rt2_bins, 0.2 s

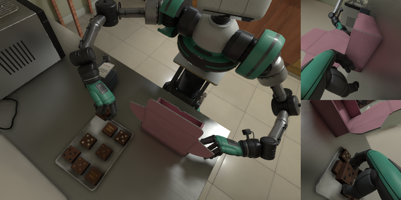R 581 -172 994, 40 2 -92, -5 100 0, 44, tips 15 18 124, 24 77 125, 6 77 125, -10 42 57, -21 41 52. L 459 231 940, 63 -33 -70, -4 89 -46, 30, tips 15 -24 124, 24 -69 125, 6 -69 125, -10 -40 66, -22 -39 60. Base. Camera 731 106 1586, -45 -24 -86, -58 81 8

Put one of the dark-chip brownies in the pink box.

0 96 133 136 129 128 126 178 128 128 128 128 128 128 128 128 128 128 128 128 128 128 128 129 124 126 128 128 128 176 128 128 128 128 128 128 128 128 128 128 128 128 128 128 128 128 128 128
